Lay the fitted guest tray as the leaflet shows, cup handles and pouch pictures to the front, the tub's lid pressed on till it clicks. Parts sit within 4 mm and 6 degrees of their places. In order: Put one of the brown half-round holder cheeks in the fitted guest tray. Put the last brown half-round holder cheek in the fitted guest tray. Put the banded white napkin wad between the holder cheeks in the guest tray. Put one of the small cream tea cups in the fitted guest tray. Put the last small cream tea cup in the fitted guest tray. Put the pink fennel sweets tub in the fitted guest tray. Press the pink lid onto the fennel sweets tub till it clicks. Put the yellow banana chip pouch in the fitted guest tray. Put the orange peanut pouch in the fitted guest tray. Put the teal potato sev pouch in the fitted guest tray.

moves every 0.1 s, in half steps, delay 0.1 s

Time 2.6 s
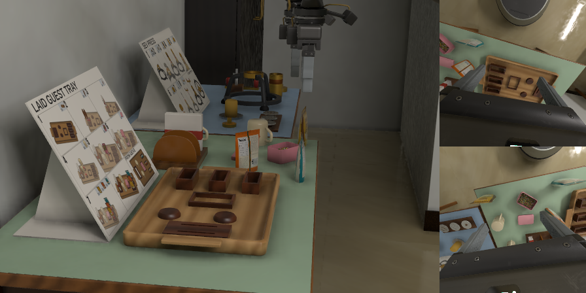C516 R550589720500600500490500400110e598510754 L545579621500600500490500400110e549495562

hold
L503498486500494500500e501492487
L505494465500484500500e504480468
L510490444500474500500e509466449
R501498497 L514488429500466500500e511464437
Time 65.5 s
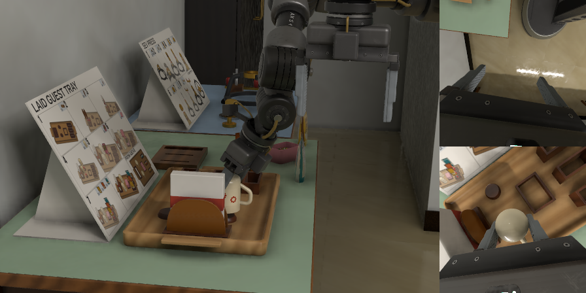C516 R502628591457587525551500586056e537529619 L544567498500600500597500475110e567483443

hold
hold
hold
R499502498
R498508494501498502500
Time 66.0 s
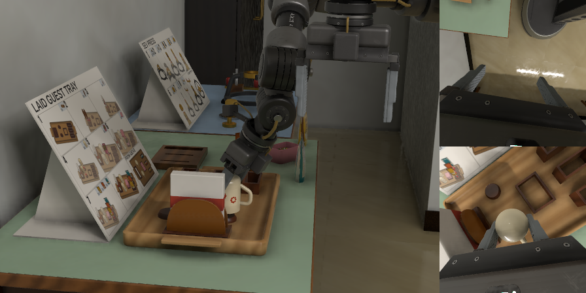C516 R502628591457587525551500586056e537529619 L544567498500600500597500475110e567483443

R500510494
R501512497
R500514500
R501518502
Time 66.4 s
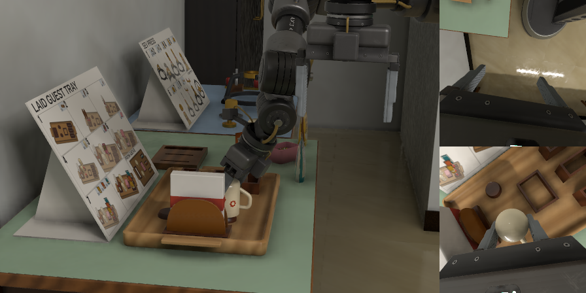C516 R502630590456586525550500587056e537531618 L544567498500600500597500475110e567483443

R500516500
R500512500
hold
hold
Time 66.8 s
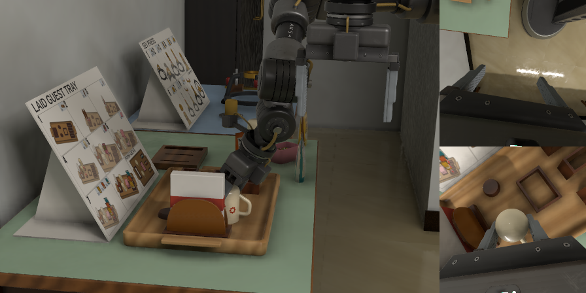C516 R502633590456586525550500587056e537534618 L544567498500600500597500475110e567483443

hold
R502502499500500500514
hold
hold
hold
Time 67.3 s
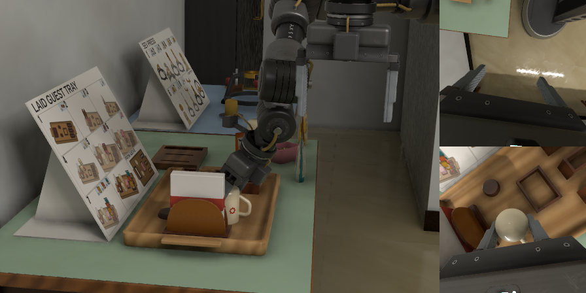C516 R502634590456586525550500587065e537534618 L544567498500600500597500475110e567483443

hold
hold
R511476495
R523452488500500500510
R530434483
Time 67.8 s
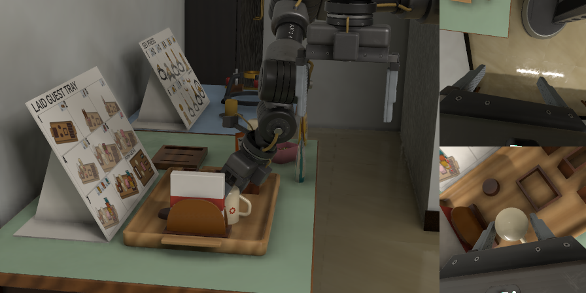C516 R503633590456586525550500587070e537533618 L544567498500600500597500475110e567483443

R530430488e506438493
R527428517499502498500e507418508
R526434552e506416541
R522456586498504496500e503434570
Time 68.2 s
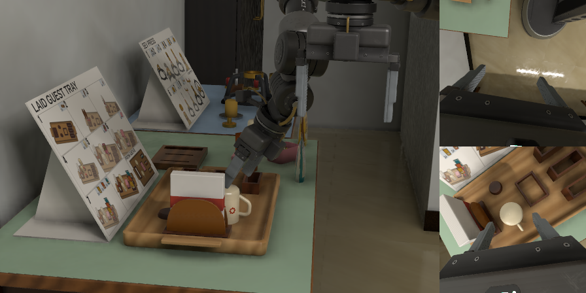C516 R509618588456586525550500587080e538520617 L544567498500600500597500475110e567483443

R519484605498506496500e501460586
R518496614498506496500e501476597
R518500614498504494500e505488606
R518498612498504496500e510488608
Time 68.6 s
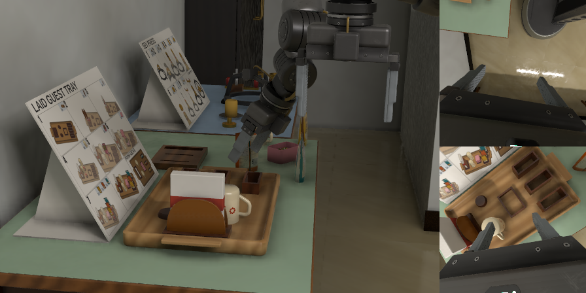C516 R513613608458587525553501585080e539510634 L544567498500600500597500475110e567483443

R519498611498504496500e518490607
R519496611498504496500
R519498611498504496500
R519498611498504496500
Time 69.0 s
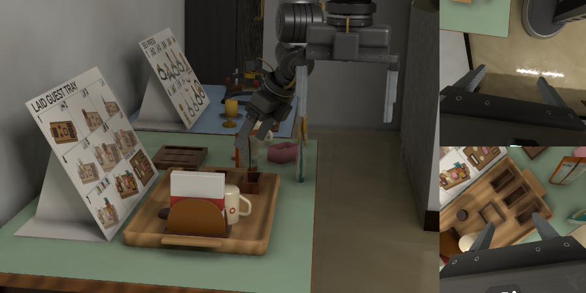C516 R517612631461589525555500584080e542508657 L544567498500600500597500475110e567483443

R519498611498504496500e550518627
R518498612498504496500
R519498611498504496500
R519498611499504498500
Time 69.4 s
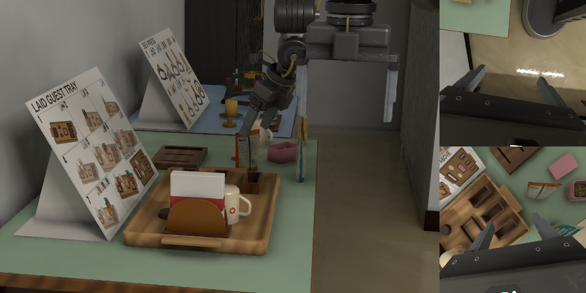C516 R520612654464590525557500582080e552510683 L544567498500600500597500475110e567483443

R519496611499506498500e587522607
R519498609498506496500e598538607
R519498609498504496500
R518498614499504498500
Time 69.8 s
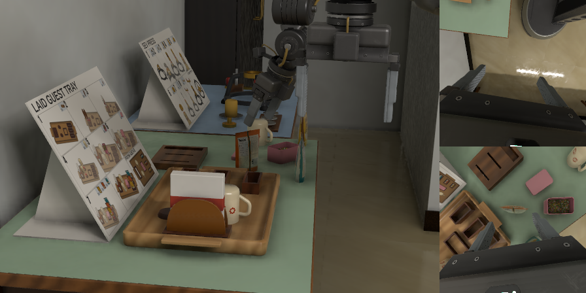C516 R524611677467591525560500580080e570515705 L544567498500600500597500475110e567483443

R519496609497504499500
R519498609497504497500e594532556
R519498609498504496500
R519498611499504498500
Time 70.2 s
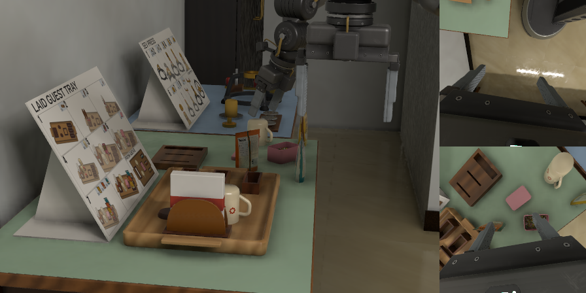C516 R528611700470592524562500579080e590521720 L544567498500600500597500475110e567483443

R518496612499504498500
R519496609497504499500
R518500607497504499500
R517516605499504498500
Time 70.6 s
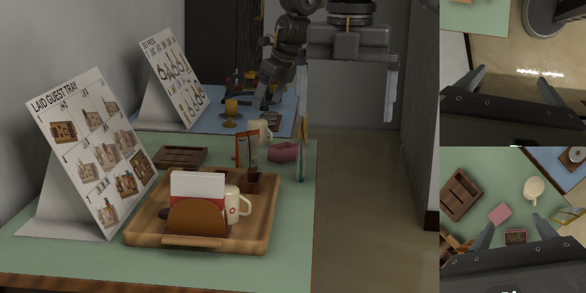C516 R531610723472593523564500577080e605525726 L544567498500600500597500475110e567483443

R513532594499504498500
R506546567499504498500
R501550534
R498536512
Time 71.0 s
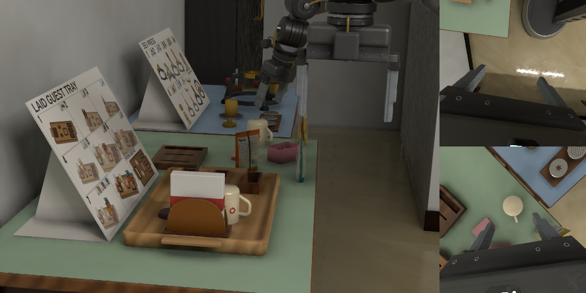C516 R534616742474594522566500575080e609529727 L544567498500600500597500475110e567483443

R499516503
R500504500
hold
hold
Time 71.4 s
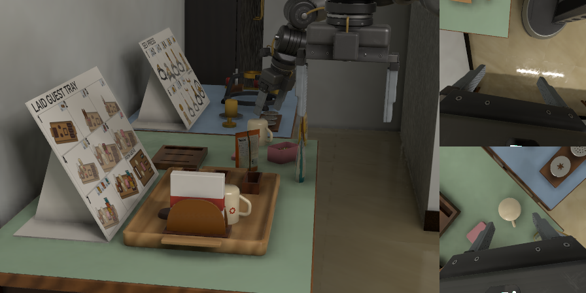C516 R534621744474594523566500575080e608530727 L544567498500600500597500475110e567483443

hold
hold
R499498498
hold
R499498498
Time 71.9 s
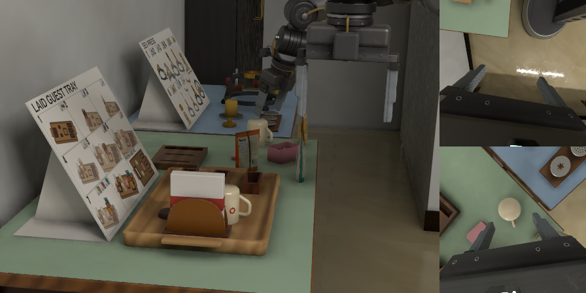C516 R534621743474594523566500575080e608531727 L544567498500600500597500475110e567483443

hold
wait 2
R485520506500498500500
R472540511
R472554516500498500500
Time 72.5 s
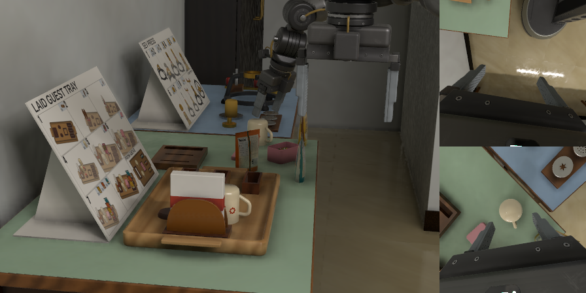C516 R531625744474594523565500576080e603532726 L544567498500600500597500475110e567483443

R480554515500498500500
R486550512e477532490
R489540509500500500470
R494526507
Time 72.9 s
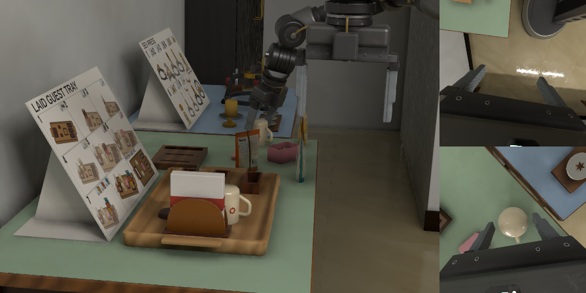C516 R527634747474594522565500576080e598536724 L544567498500600500597500475110e567483443

R497510503
R500502500
hold
hold
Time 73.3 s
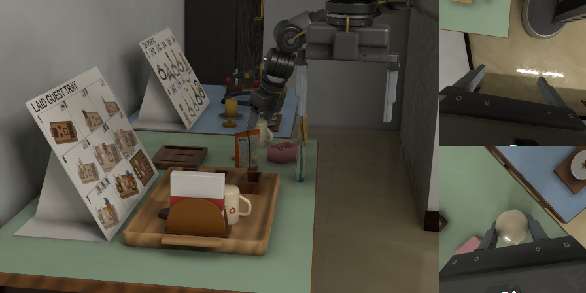C516 R527637747474594522565500576056e597538723 L544567498500600500597500475110e567483443

R500500500
hold
R500500500500500500490
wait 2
R499474498500500500504
R496448495
R487422479500498500500
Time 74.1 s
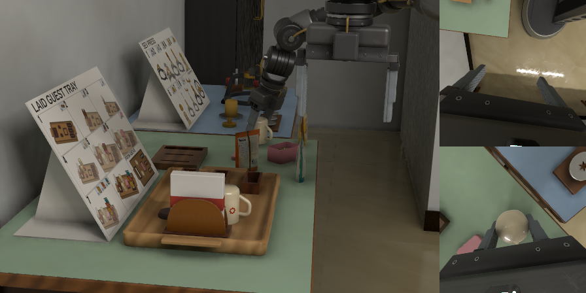C516 R527634747474594522565500576056e597538724 L544567498500600500597500475110e567483443

R474410459500494500500
R458426433500492500500
R443456413500490500500
R434482402502488499500
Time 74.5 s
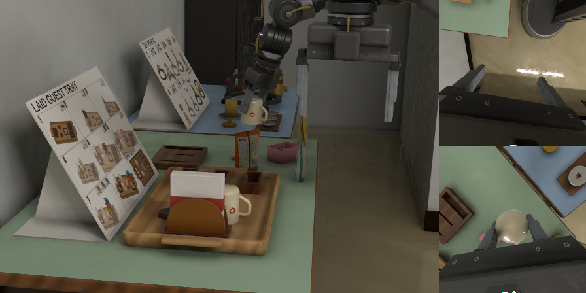C516 R521618737473594521562500579056e597531724 L544567498500600500597500475110e567483443

R434494402500488500500e428486467
R435498399500488500500e426488461
R435498399500488500500
R437498398500488500500
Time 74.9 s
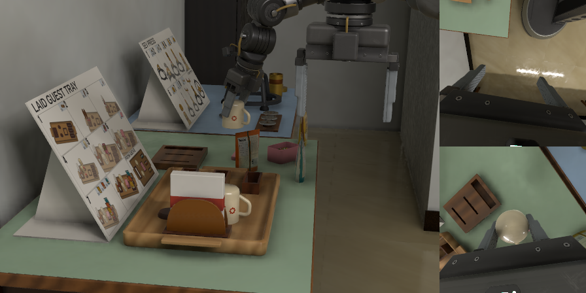C516 R507617716471594519555500584056e584529717 L544567498500600500597500475110e567483443

R438498400498490501500
R439498399500488500500
R444500395500488500500
R449498391500488500500
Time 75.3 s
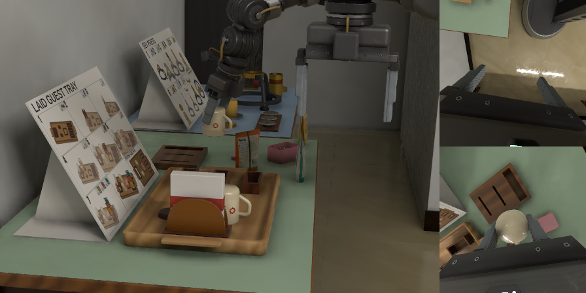C516 R494617696470594517548500588056e569529707 L544567498500600500597500475110e568484443

R453498392500488500500
R457498390500488500500e442494433
R463498390500488500500
R466498386500488500500
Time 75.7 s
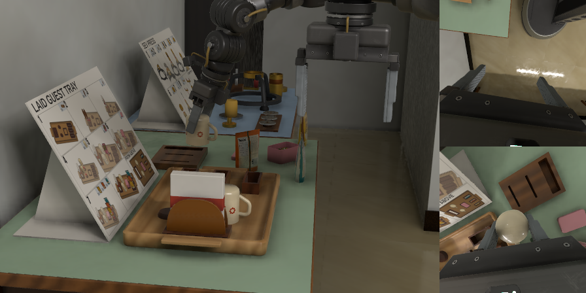C516 R485617673469594514540500592056e556529694 L544567498500600500597500475110e567483443

R472500384500488500500
R474498383498488501500
R479498381498488501500
R486498382500488500500
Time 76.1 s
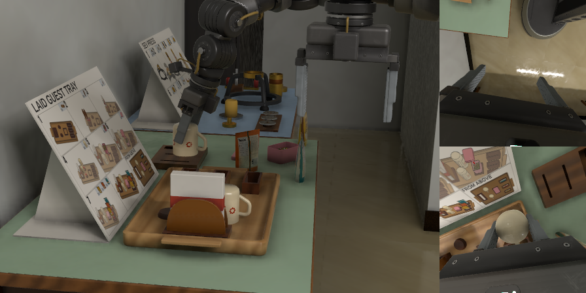C516 R479617649468594511532500595056e547530679 L544567498500600500597500475110e567483443

R488498382501488502500
R488498382500488500500
R489498383500490500500
R490498381500490500500e478500403
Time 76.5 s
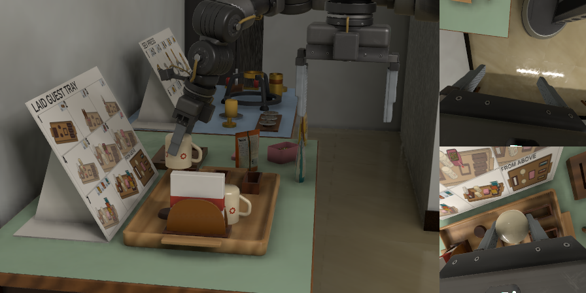C516 R476617624467594508524500597056e540531662 L544567498500600500597500475110e567483443

R489502383501488502500e482498397
R490514385500488500500e487512399
R491528398500490500500
R494546431498494501500
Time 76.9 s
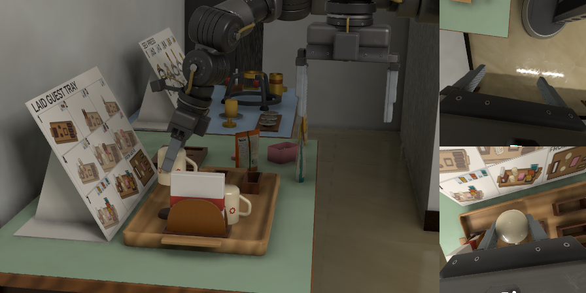C516 R474619600467594506516500599056e536532641 L544567498500600500597500475110e567484443

R496556465
R499540492
R501518497500498500500
hold
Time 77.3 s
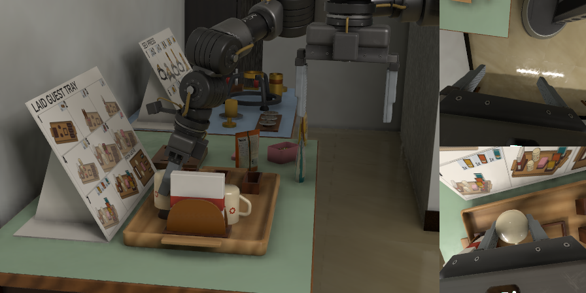C516 R474628593466594505514500599056e536539631 L544567498500600500597500475110e567483443

hold
hold
hold
hold
hold
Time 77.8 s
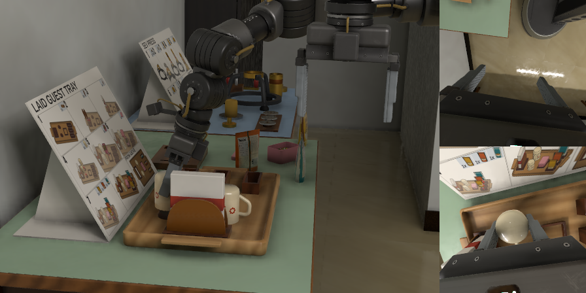C516 R474628593467594505514500599056e536540630 L544567498500600500597500475110e567483443

hold
R503498501
hold
hold
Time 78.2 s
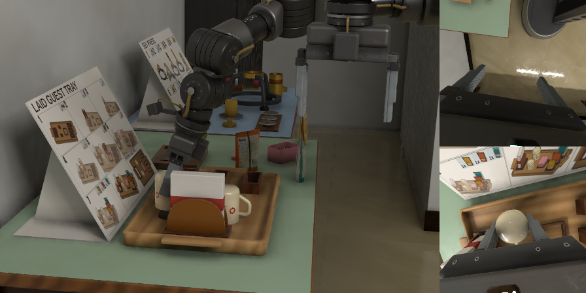C516 R474628593467594505514500599056e536540631 L544567498500600500597500475110e567483443

hold
R501504502
R501508502
R501510502
R501510502
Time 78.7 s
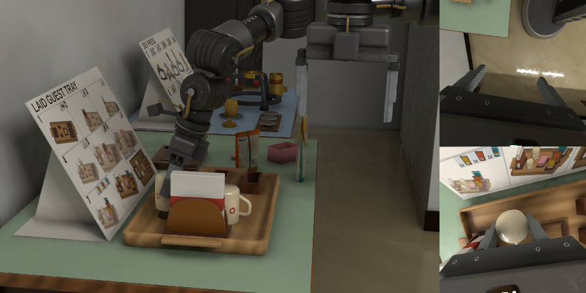C516 R474629594467594505514500599056e536540631 L544567498500600500597500475110e567483443

R500514500
R500518500
R500518500
R500512500
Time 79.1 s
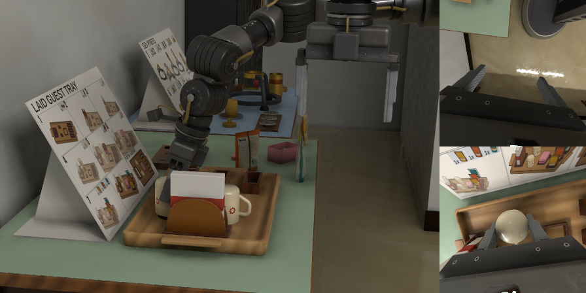C516 R474632594467594505514500599056e536542630 L544567498500600500597500475110e567483443

R500506500
hold
hold
R500502500500502500514
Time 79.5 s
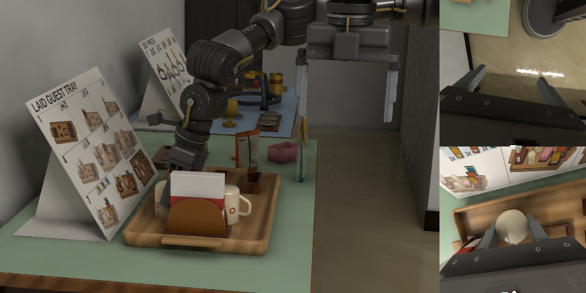C516 R474634594466594505514500599056e537544630 L544567498500600500597500475110e567483443

hold
hold
hold
hold
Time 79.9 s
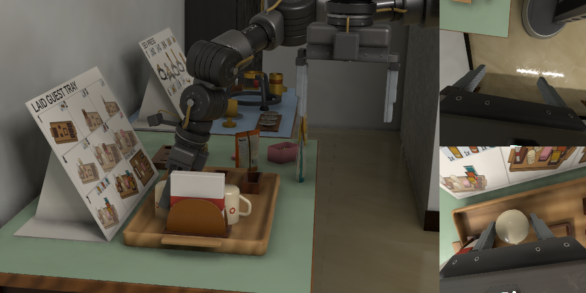C516 R474634594467594505515500599070e537544630 L544567498500600500597500475110e567483443

hold
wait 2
R511474500
R521446498500500500532
R528426504
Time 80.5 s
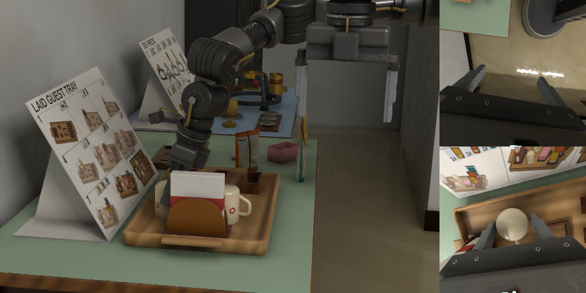C516 R475631593466594505515500599070e536543631 L544567498500600500597500475110e567483443

R537428515499502498500
R546448550500510496500
R556474583499516492500
R557488602498518490500e515478600
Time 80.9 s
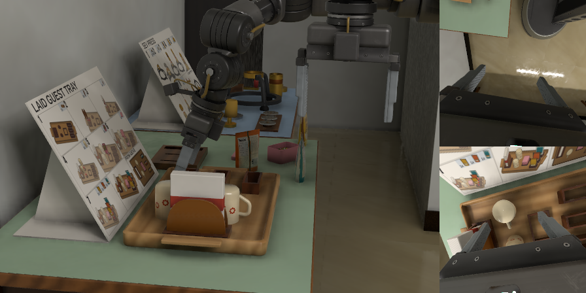C516 R483619600468594506519500598102e536533641 L544567498500600500597500475110e567483443

R558490606498518490500e519478600 Le500500500
R560490605498518490500e525466593
R559488603496520491500e529470592
R561494602497520488500e534480590
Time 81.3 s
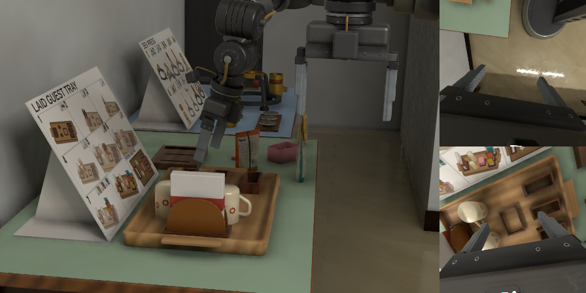C516 R495616621474596508531500595102e540528661 L544567498500600500597500475110e567483443

R559490601495518489500e539470585
R559492603496518491500e546472585
R559490603496518491500e553478588
R561492602496518491500
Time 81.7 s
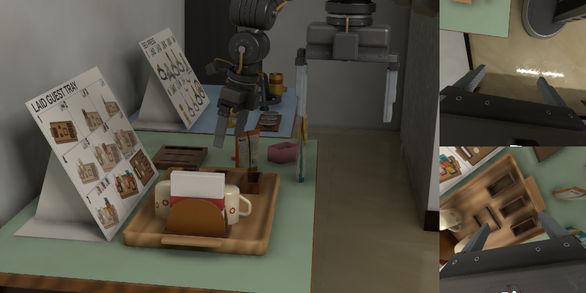C516 R507614642482598509544500590102e548522680 L544567498500600500597500475110e567483443

R559490601496518491500
R558490599494520492500
R558490599494520492500
R559490601496518491500
